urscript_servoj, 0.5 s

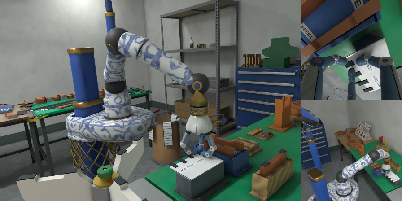R joints 47 52 47 93 136 -56 -84, 546 -142 69, -1 0 -100, 15 -99 0, 23, tips 0 -20 132, 17 10 132, -17 10 132. Torso joints 515. Base. Camera 787 -804 431, -53 82 -22, 85 53 -8
servoj([0.8260, 0.9086, 0.8153, 1.6156, 2.3706, -0.9742, -1.4636])
rq_move(213)
set_thumb([0.000, -0.020, 0.132])
set_index([0.017, 0.010, 0.132])
set_middle([-0.017, 0.010, 0.132])
set_torso([0.515])
set_base([0.000, 0.000, 0.0000])

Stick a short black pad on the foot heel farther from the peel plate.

servoj([0.8257, 0.9119, 0.8126, 1.6158, 2.3677, -0.9709, -1.4631])
rq_move(225)
set_thumb([0.000, -0.017, 0.132])
set_index([0.014, 0.008, 0.132])
set_middle([-0.013, 0.007, 0.132])
set_base([0.000, 0.000, 0.0001])
